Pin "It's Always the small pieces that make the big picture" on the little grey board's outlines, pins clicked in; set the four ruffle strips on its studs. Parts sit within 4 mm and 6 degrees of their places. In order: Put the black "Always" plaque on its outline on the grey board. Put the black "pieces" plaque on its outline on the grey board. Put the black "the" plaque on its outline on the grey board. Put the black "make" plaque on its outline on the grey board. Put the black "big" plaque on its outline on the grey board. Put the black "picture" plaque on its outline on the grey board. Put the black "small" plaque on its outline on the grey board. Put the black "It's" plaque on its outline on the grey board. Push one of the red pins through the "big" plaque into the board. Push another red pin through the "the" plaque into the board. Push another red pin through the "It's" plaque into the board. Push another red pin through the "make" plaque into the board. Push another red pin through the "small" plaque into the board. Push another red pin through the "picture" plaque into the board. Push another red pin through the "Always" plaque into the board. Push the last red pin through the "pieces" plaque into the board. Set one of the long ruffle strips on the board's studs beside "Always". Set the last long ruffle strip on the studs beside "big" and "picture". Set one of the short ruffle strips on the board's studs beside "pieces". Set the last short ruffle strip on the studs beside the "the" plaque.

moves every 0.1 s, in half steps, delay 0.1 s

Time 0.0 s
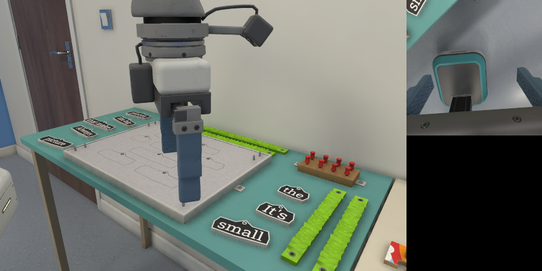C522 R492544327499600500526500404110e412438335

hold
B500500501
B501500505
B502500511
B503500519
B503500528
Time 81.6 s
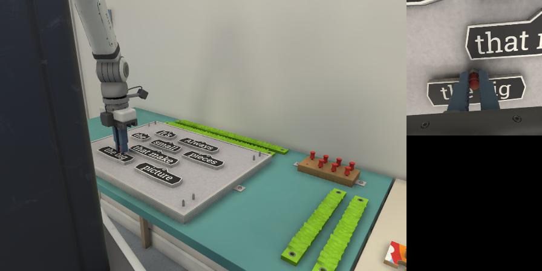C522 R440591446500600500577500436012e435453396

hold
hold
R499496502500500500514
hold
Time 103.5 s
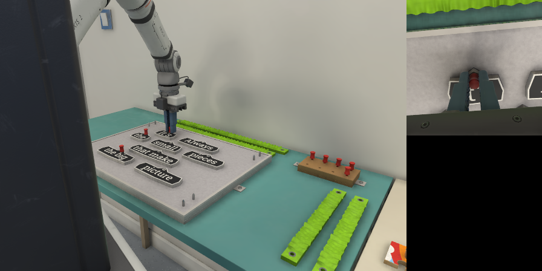C522 R471591486500600500577500436012e452475415

hold
hold
hold
hold
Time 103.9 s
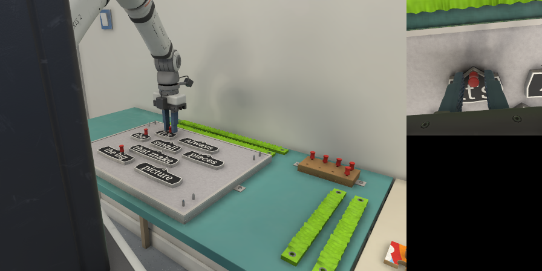C522 R471590486500600500577500436026e452474415

R500490500
R500470500
R515460490
R541464473
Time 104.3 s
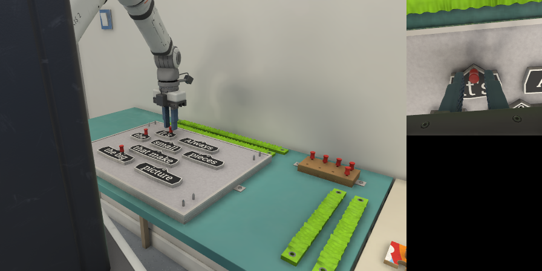C522 R471586486500600500577500436026e452473414

R568478458
R587490448
R594498443
R595500442
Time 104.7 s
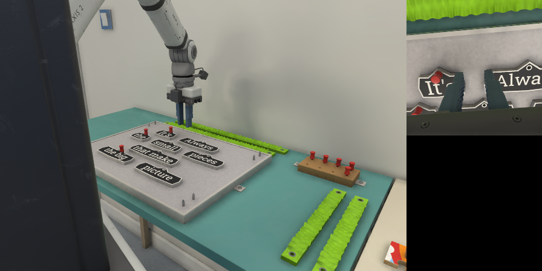C522 R486582477499600500577501436026e457469408

R595500442
R596498440
R596500440
R595500439
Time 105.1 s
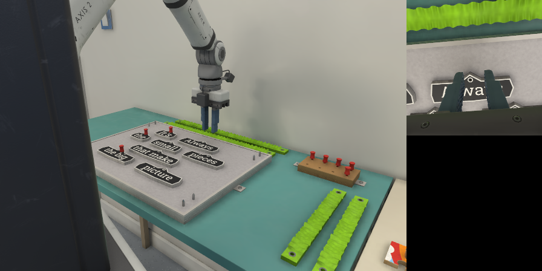C522 R506582465499600500577501436026e468467402

R594500441
R595500442
R595500442
R595500442
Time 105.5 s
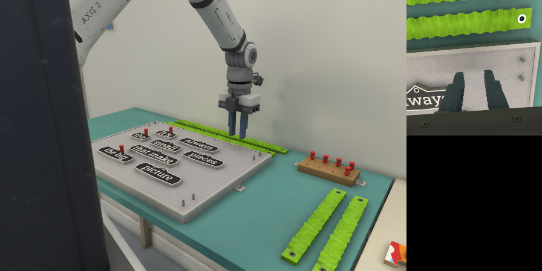C522 R526582452499600500577501436026e478468396

R596498440
R596500440
R595500442
R594500441
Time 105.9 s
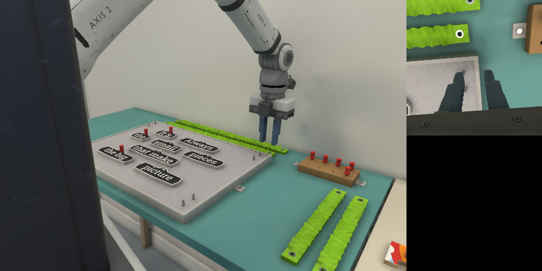C522 R547582440499600500577501436026e488471389

R594500441
R594500441
R595500442
R595500442
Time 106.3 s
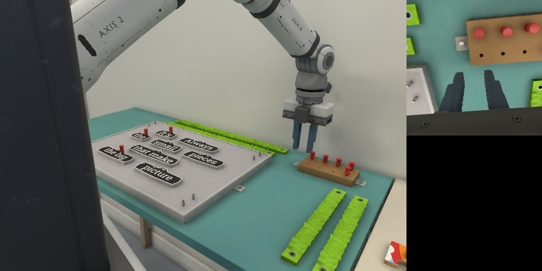C522 R567582427499600500577501436026e499477383

R590500443
R580502449
R561506461
R539510476
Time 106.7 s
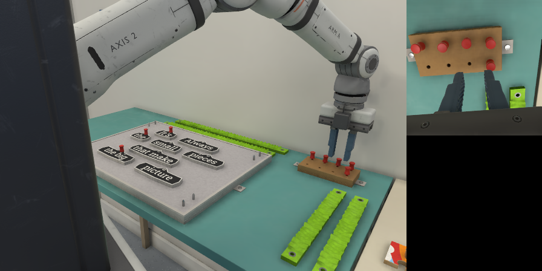C522 R585583416499600500577501436026e509486378

R520510489
hold
R501502498
hold
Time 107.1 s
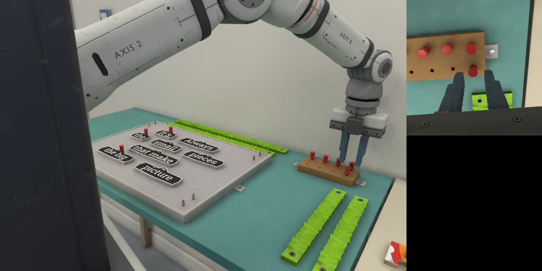C522 R589584414499600500577501436026e512490376

hold
R499514502
R498526503
R498530503
R501524503
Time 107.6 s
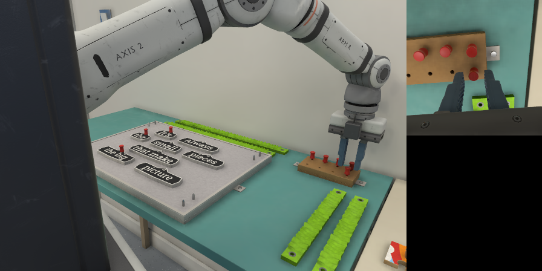C522 R589588414499600500577501436026e512491377

R500518500
R500512500
R500506500
hold
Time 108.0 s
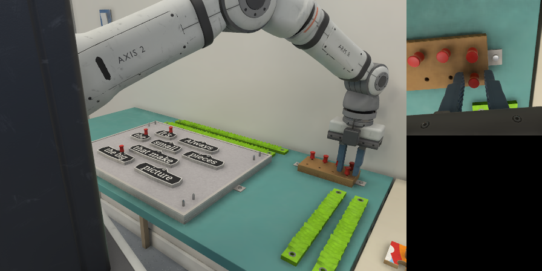C522 R589591414499600500577501436026e513493377

hold
R500498500500500500474
hold
hold
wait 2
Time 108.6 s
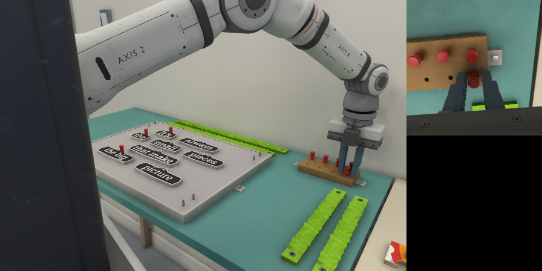C522 R589591414499600500577501436015e513494377

hold
R500496500
R500480500
R495460501
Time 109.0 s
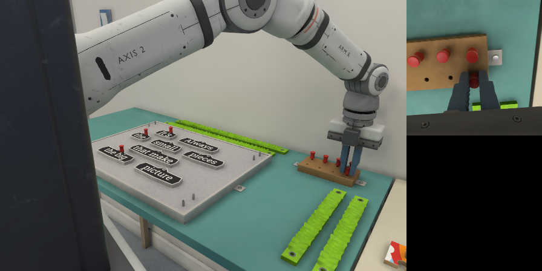C522 R589591414499600500577501436012e513494377

R473444507
R446442513
R419456521
R400474526500500500500
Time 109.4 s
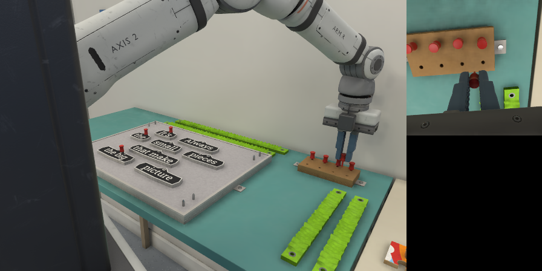C522 R583581415499600500577501436012e508484377

R391490530
R388496531
R388500531
R389498529
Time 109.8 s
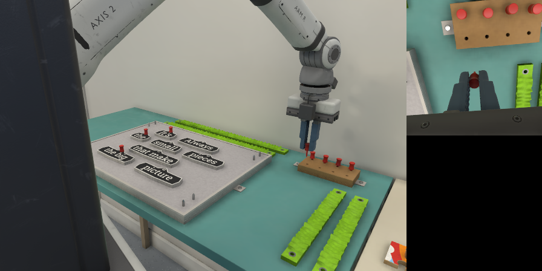C522 R561578421500600500577500436012e495469379

R389498529
R391500530
R390500532
R390500532
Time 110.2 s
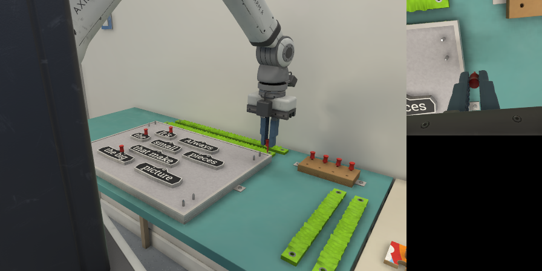C522 R538578427500600500577500436012e482460381

R389500529
R389500529
R389500529
R388500531
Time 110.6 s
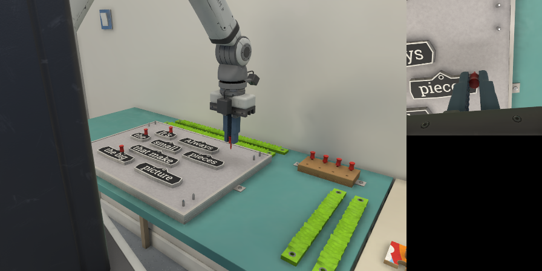C522 R514578433500600500577500436012e470454383

R388500531
R391500530
R391500530
R392502528
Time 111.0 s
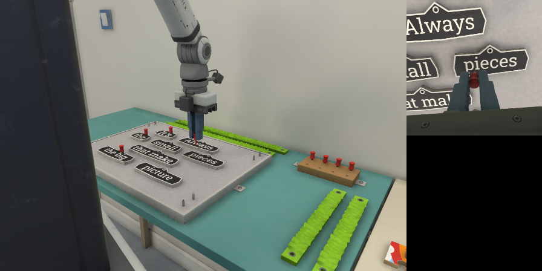C522 R491578440500600500577500436012e459451385

R400512526
R415520523
R445524515
R473524507
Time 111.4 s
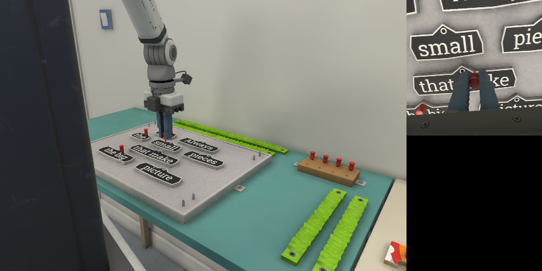C522 R470580445500600500577500436012e449450389

R492516502
hold
hold
R500498500
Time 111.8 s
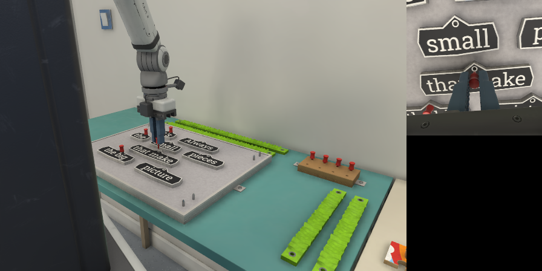C522 R466583446500600500577500436012e448452391

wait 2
R502506501
R502512501
R502516501
R500518500
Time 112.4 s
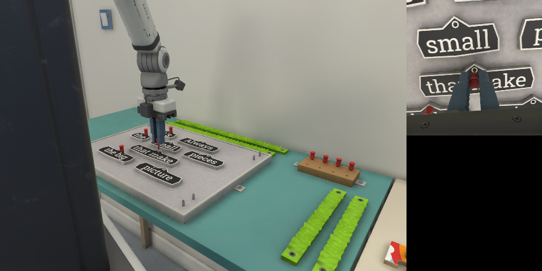C522 R467585446500600500577500436012e449452392

R500518500
R500518500
R500522500
R500524500
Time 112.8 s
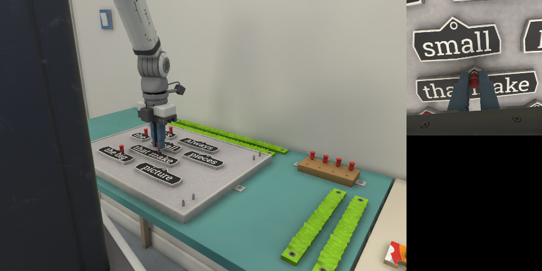C522 R467588446500600500577500436012e449454394

R500522500
R500526500
R500526500
hold
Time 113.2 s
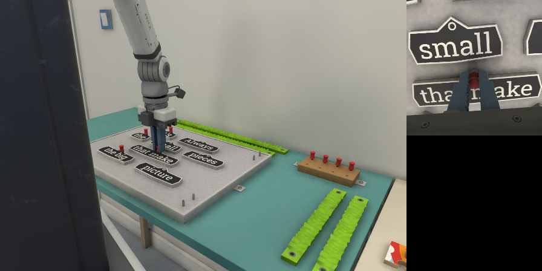C522 R467590446500600500577500436012e450455396

R499516502
R499508502
R499502502
R499498502
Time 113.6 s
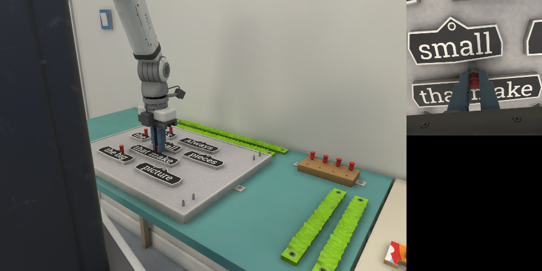C522 R467590446500600500577500436012e450455396

R499496502
hold
hold
R499496502500500500514
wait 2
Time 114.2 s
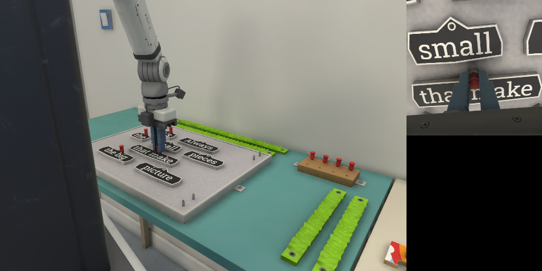C522 R467590446500600500577500436012e450455396

hold
hold
hold
R501490498
R501472498
